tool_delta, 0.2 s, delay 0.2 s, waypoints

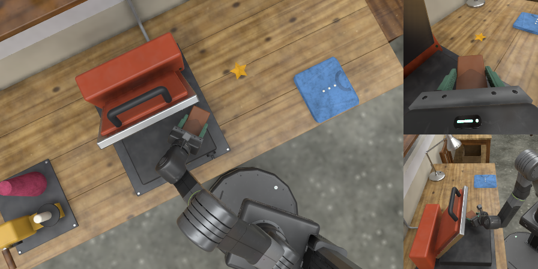R -36 1147 136, 34 60 72, 91 -1 -42, 69. Camera 1281, -1 100 8, 100 1 0

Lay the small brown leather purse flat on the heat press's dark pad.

R462422459519501487490
